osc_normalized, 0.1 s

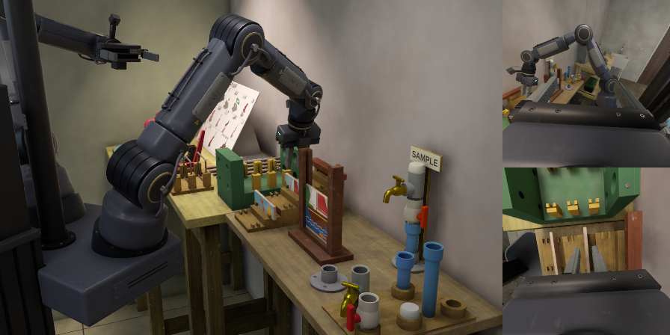R 580 -247 151, 19 28 -94, 82 -57 0, 22. L 341 94 456, -27 -96 -7, -96 26 10, 110. Base. Camera -634 -981 592, 77 56 -30, 58 -81 -3

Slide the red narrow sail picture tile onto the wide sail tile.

[-0.004, -0.002, -0.024, 0.000, 0.000, 0.000, 0.60, 0.000, 0.000, 0.000, 0.000, 0.000, 0.000, -1.00, 0.000, 0.000, 0.000]
